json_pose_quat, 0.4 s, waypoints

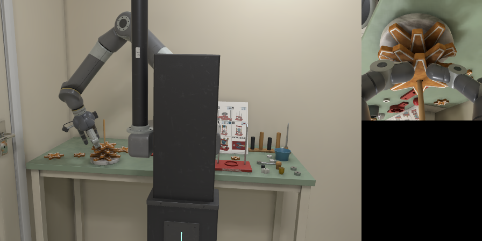R 323 467 87, 30 -27 -92, 81 58 10, 13, tips 0 -21 158, 30 93 177, 0 15 161, -30 94 177. Base. Camera -1032 -82 491, 98 10 -19, 11 -99 2
{"arm": {"position": [0.323, 0.467, 0.087], "rotation": [0.198, 0.456, 0.866, -0.049], "gripper": 0.013, "thumb": [0.000, -0.021, 0.158], "index": [0.030, 0.093, 0.177], "middle": [0.000, 0.015, 0.161], "ring": [-0.030, 0.094, 0.177]}, "base": [0.000, 0.000, 0.000]}

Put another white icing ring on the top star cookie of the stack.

{"arm": {"position": [0.292, 0.466, 0.139], "rotation": [0.195, 0.493, 0.846, -0.057], "gripper": 0.040, "thumb": [0.000, -0.033, 0.158], "index": [0.030, 0.118, 0.162], "middle": [0.000, 0.031, 0.160], "ring": [-0.030, 0.116, 0.163]}}
